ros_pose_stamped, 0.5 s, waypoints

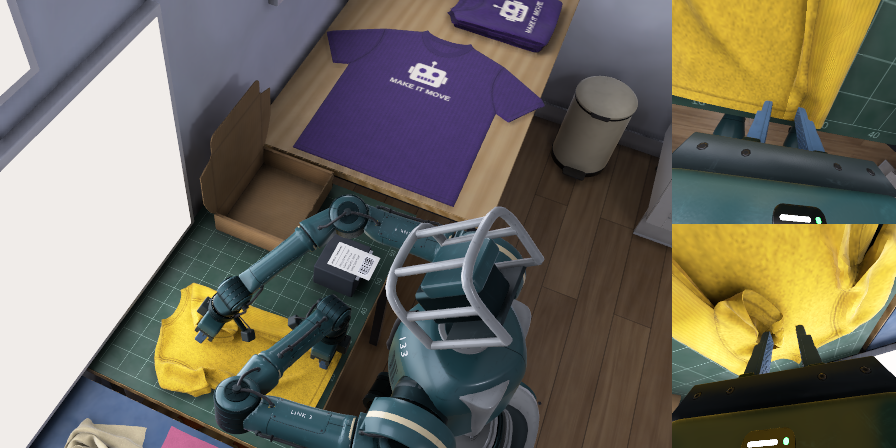R 589 71 36, 37 13 -92, -4 99 13, 33. L 300 -9 34, 1 0 -100, 4 -100 0, 33. Base. Camera 12 729 1579, 23 -56 -79, -89 -45 6
right_pose: {position: {x: 0.5890, y: 0.0712, z: 0.0357}, orientation: {x: -0.007, y: 0.980, z: 0.067, w: 0.190}}
right_gripper: {position: 0.0330}
left_pose: {position: {x: 0.3000, y: -0.0086, z: 0.0339}, orientation: {x: 1.000, y: 0.021, z: 0.005, w: 0.001}}
left_gripper: {position: 0.0329}
base: {forward: 0.0000, left: 0.0000, turn_left: 0.000}

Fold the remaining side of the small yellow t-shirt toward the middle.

right_pose: {position: {x: 0.5798, y: 0.0680, z: 0.0833}, orientation: {x: -0.008, y: 0.983, z: 0.054, w: 0.173}}
right_gripper: {position: 0.0360}
left_pose: {position: {x: 0.3005, y: 0.0099, z: 0.0763}, orientation: {x: 1.000, y: 0.021, z: 0.004, w: 0.000}}
left_gripper: {position: 0.0359}
base: {forward: -0.0002, left: 0.0000, turn_left: 0.000}
